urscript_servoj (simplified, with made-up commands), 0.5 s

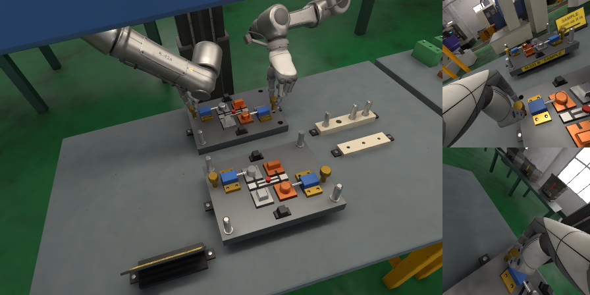R joints 78 33 -116 98 -72 70 42, 355 -137 80, -1 0 -100, -88 -47 0, 8, tips 15 32 134, 17 66 136, 7 47 70, -11 45 61. L joints 10 39 -62 130 -8 -82 84, 434 128 88, 3 -18 -98, -99 -13 0, 9, tips 16 -32 134, 17 -66 135, 7 -49 68, -11 -47 60. Torso joints 870. Base. Camera 1077 -161 643, -67 9 -74, 26 96 -11
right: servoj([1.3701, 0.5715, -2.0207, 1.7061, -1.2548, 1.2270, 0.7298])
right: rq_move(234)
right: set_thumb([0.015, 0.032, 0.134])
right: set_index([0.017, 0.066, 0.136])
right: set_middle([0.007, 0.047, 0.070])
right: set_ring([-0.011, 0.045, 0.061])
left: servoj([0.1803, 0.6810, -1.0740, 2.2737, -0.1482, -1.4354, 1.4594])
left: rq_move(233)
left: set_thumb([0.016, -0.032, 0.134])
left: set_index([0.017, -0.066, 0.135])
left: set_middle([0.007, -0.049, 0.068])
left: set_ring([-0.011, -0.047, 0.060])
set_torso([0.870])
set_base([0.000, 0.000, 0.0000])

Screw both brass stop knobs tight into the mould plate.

right: servoj([1.3702, 0.5717, -2.0208, 1.7061, -1.2567, 1.2255, 0.7297])
right: rq_move(255)
right: set_thumb([0.018, 0.064, 0.121])
right: set_index([0.023, 0.031, 0.120])
right: set_middle([0.007, 0.048, 0.068])
right: set_ring([-0.011, 0.047, 0.060])
left: servoj([0.1736, 0.6814, -1.0738, 2.2544, -0.1539, -1.4134, 1.4607])
left: rq_move(255)
left: set_thumb([0.018, -0.065, 0.121])
left: set_index([0.024, -0.033, 0.119])
left: set_middle([0.007, -0.048, 0.068])
set_base([0.000, 0.000, -0.0002])
